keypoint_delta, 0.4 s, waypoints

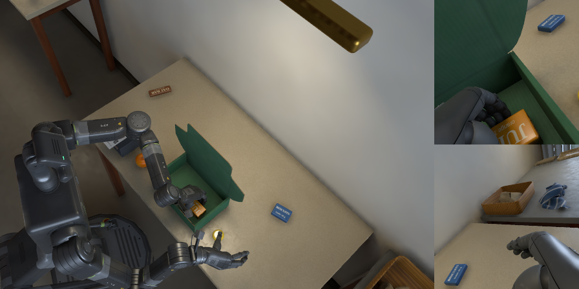R 133 1399 398, 50 57 65, 79 1 -62, 96, tips 15 -12 123, 21 106 124, 4 106 125, -13 107 122, -28 104 102. L 0 1533 589, 11 98 -13, -75 0 -67, 55, tips 15 -10 125, 21 -80 126, 3 -80 126, -12 -80 122, -27 -93 108. Base. Camera 1568, 5 86 50, 100 -6 0

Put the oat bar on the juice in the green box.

R499500500501500499501499499t500500500 L498488502495500495505500505t500503500i500494500m500496500r500494500l499497499 B500500500
